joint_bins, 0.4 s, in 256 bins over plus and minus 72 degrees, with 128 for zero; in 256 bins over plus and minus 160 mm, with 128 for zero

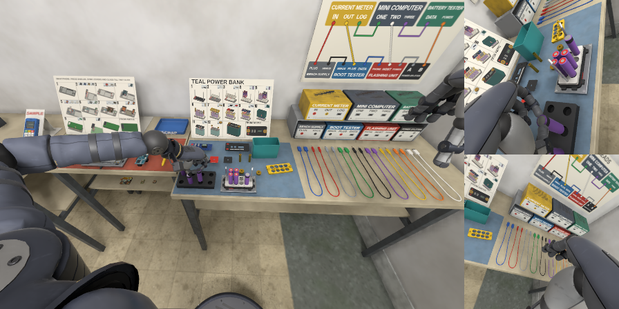R joints 113 53 -69 120 -93 102 -114, 445 -192 440, 0 0 -100, 100 0 0, 96, tips 15 -12 123, 21 106 124, 4 106 125, -13 107 122, -28 104 102. L joints 75 76 -96 113 70 -36 12, 487 298 88, 0 0 -100, -84 54 0, 5, tips 18 -32 106, 18 -60 108, 7 -43 64, -9 -41 58, -21 -41 52. Torso joints 760. Base. Camera 127 28 620, 66 24 -71, 34 -94 0

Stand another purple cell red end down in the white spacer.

128 128 128 128 128 128 128 255 128 128 128 128 128 128 128 128 128 128 128 128 128 128 128 141 118 137 129 141 109 126 0 128 128 128 128 128 128 128 127 128 128 127 127 128 127 127 128 128 128 128
